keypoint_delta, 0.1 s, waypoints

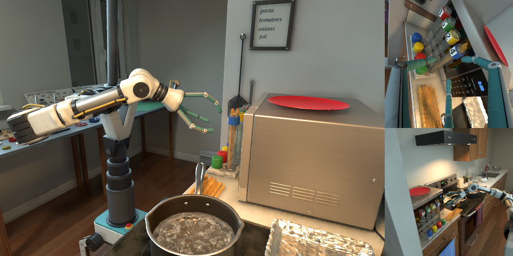R 77 230 870, 84 49 24, 40 -26 -88, 74, tips 0 -44 200, 38 22 200, -38 22 200. Base. Camera 1384, 0 29 96, 100 -2 0

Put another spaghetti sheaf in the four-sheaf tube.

R504518492426563490468561506t500500500i500500500m500500500 B500500500
